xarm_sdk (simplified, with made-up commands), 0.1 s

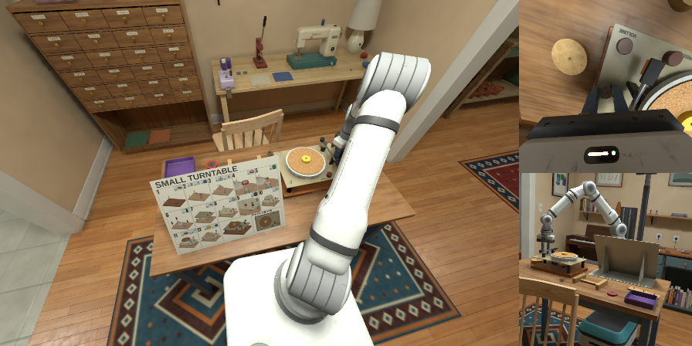R 534 -331 902, 0 0 -100, -42 91 0, 24. Base. Head -11 51. Camera -2 136 1546, 61 -11 -78, -18 -98 0
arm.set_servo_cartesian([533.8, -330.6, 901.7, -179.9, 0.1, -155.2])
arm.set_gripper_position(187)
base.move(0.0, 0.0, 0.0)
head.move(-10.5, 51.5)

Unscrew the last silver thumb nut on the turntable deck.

arm.set_servo_cartesian([534.0, -330.1, 902.6, -179.9, 0.1, -125.8])
arm.set_gripper_position(111)
base.move(0.1, 0.0, 0.0)
